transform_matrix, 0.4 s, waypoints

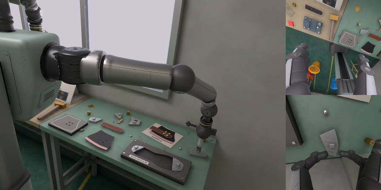R 363 -751 56, 9 -4 -100, 96 -27 9, 25, tips 0 -22 129, 23 102 129, 0 20 131, -23 102 129. L 446 191 395, 0 0 -100, 0 -100 0, 126, tips 0 76 145, 23 -74 147, 0 -74 147, -23 -74 147. Base. Camera -495 -558 701, 90 14 -42, 19 -98 8
right matrix: 0.268 0.959 0.088 0.363 0.963 -0.266 -0.035 -0.751 -0.010 0.095 -0.995 0.056; gripper: 0.025; thumb: 0.000 -0.022 0.129; index: 0.023 0.102 0.129; middle: 0.000 0.020 0.131; ring: -0.023 0.102 0.129
left matrix: 1.000 0.001 -0.002 0.446 0.001 -1.000 0.001 0.191 -0.002 -0.001 -1.000 0.395; gripper: 0.126; thumb: 0.000 0.076 0.145; index: 0.023 -0.074 0.147; middle: 0.000 -0.074 0.147; ring: -0.023 -0.074 0.147
base: 0.000 0.000 0.000

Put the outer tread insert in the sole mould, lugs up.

right matrix: 0.267 0.960 0.088 0.364 0.964 -0.265 -0.035 -0.747 -0.010 0.094 -0.996 0.024; thumb: 0.000 -0.021 0.129; index: 0.023 0.102 0.130; ring: -0.023 0.102 0.130
left matrix: 1.000 0.001 -0.002 0.446 0.001 -1.000 0.001 0.190 -0.002 -0.001 -1.000 0.395
